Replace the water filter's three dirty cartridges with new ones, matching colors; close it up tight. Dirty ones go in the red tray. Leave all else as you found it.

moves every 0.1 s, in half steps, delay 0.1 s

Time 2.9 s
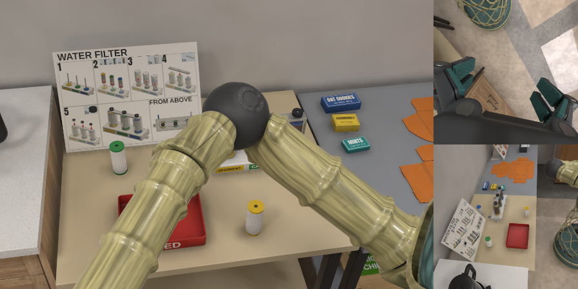C544 R456706311500600499437499423112e510646419

R498494527500508500500
R497490560500518500500
R500486587500526500500
R503486599500530500500
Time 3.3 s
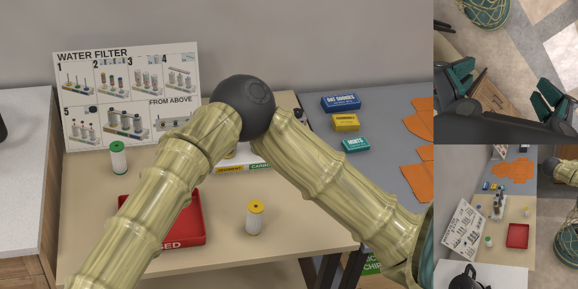C544 R455705320500600499430499429112e513646424

R507490603500532500500
R512496604500532500500
R520502602500530500500
R524504603502530499500
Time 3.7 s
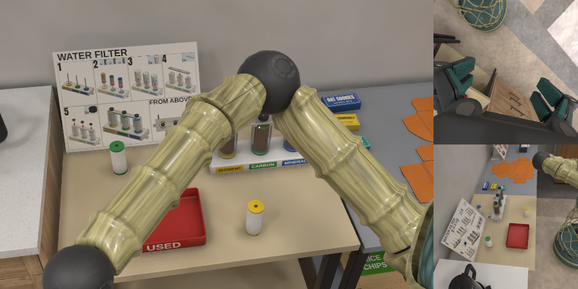C544 R458703345499600499413499450112e528644445

R528508601502532499500
R530508600501532497500
R531510602501530497500
R530510600502530499500
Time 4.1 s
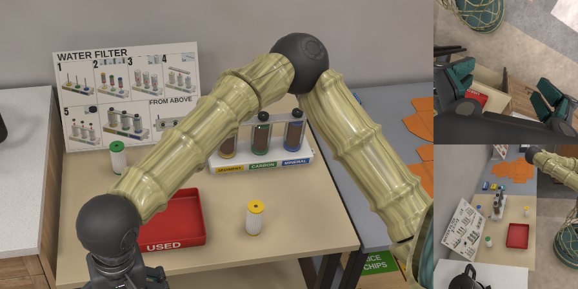C544 R464705368500600499404499472112e544645459

R532510600502532499500
R532510600500532500500
R532510600500530500500
R530510600502530499500
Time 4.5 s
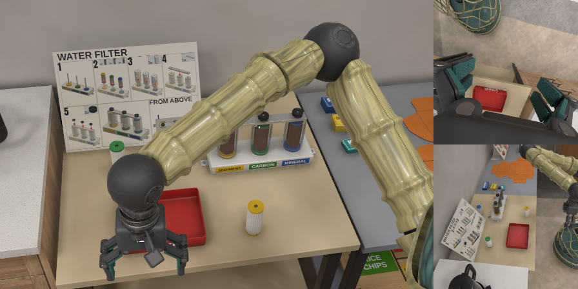C544 R471708390499600499400499496112e562647471

R529510598502530499500e572518541
R529510598502530499500e574522540
R530510600501532497500
R530510600500532500500
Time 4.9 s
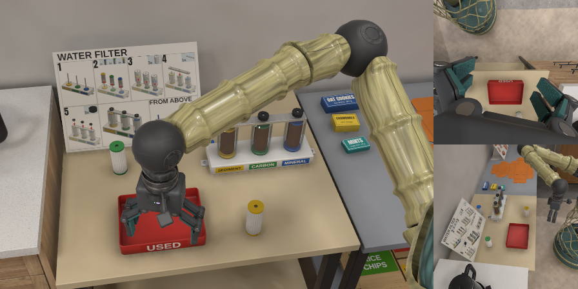C544 R477710410499600500401499517112e575650478

R529510598500530500500
R529510598502530499500
R529510598502530499500
R529510598502530499500e565524520
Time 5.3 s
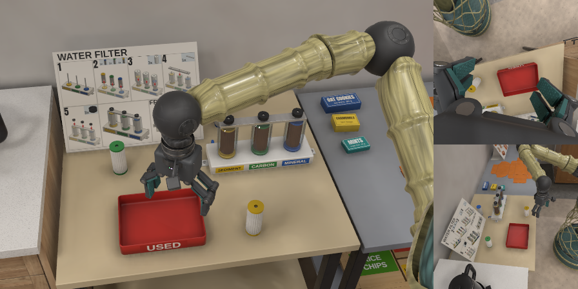C544 R485713435499600499409500542112e595656485

R530510600502532499500e562524517
R530512600502532499500e558524514
R529510598502530499500
R529510598502530499500
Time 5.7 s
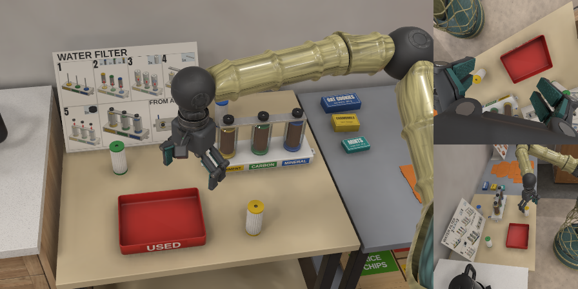C544 R491715454500600500420500560112e605660488

R530510600502530499500
R530510600502532499500
R529510598502532499500
R529508598502530499500
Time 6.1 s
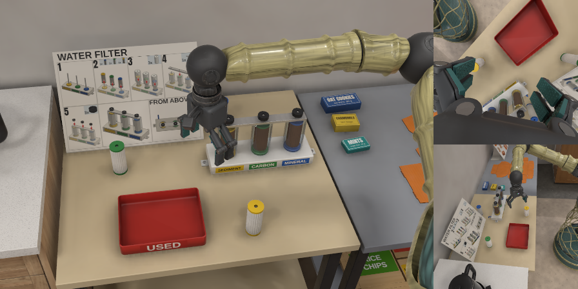C544 R498717477500600500437500578112e617664490

R529508598500530500500e533522505
R527510599502530499500e527524506
R528512601502532499500
R529510598502532499500
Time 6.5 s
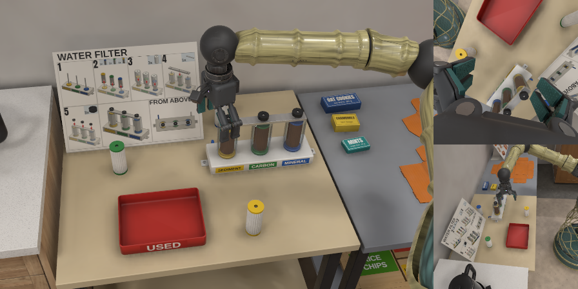C544 R504720499500600499457501590112e624669491

R528508595503530501500
R525508589503526501500
R518508568502520499500
R511506545502514499500
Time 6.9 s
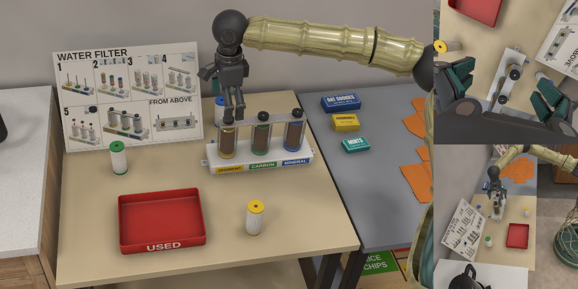C544 R511722521500600499479501598112e628672491

R505500522502508499500
hold
hold
hold
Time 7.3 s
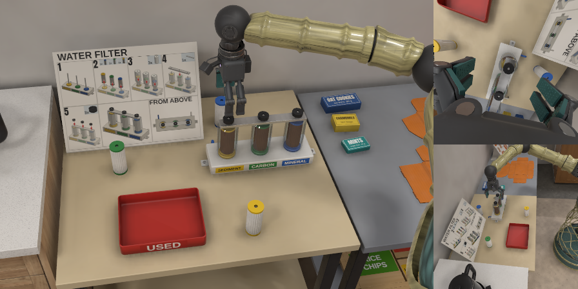C544 R512722524500600499482501598112e628672491

hold
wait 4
R498498496
hold
hold
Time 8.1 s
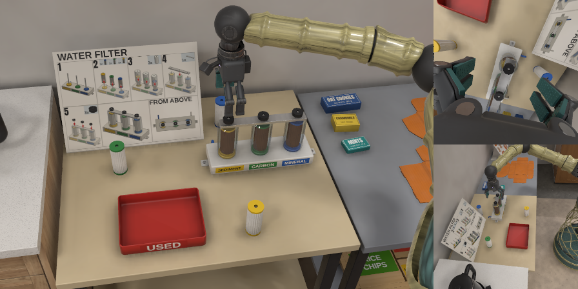C544 R512722524500600500482500598112e628672491

hold
R500506500500524500460
R499516503500548500460
R500524504502564499460
R500528504502574499460e503506501
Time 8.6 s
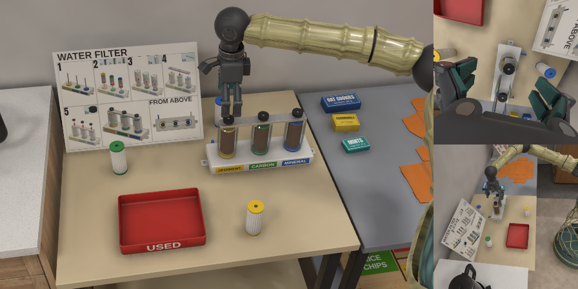C544 R512725525500600500506500600086e628672491

R500526504501580502472e503510503
R502528506501578502500
R502532504500570500500
R501534502500556500500
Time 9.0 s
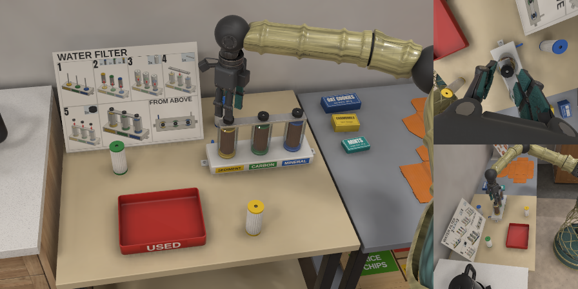C544 R512730526500600500555500583046e628673492

R500536500502532499500
R500536500502510499471
R499522498
hold
